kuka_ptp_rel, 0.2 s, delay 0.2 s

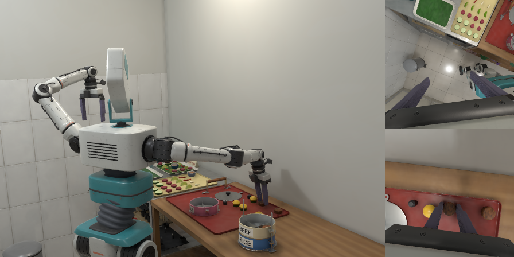R joints 74 49 -83 53 -101 73 38, 589 -484 845, 13 -9 -99, -55 -84 0, 40. L joints 13 139 11 96 142 -105 12, 299 395 1285, 0 0 -100, 0 -100 0, 128. Torso joints 391. Base. Camera -1226 -1109 1568, 86 49 -17, 49 -87 -3

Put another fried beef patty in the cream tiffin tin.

R: PTP_REL {A1 1.53, A2 3.68, A3 0.36, A4 5.50, A5 0.05, A6 2.28, A7 0.29}
R: GRIP(40.3)
L: PTP_REL {A1 0.07, A2 0.02, A3 0.01, A4 0.04, A5 0.03, A6 -0.02, A7 0.04}
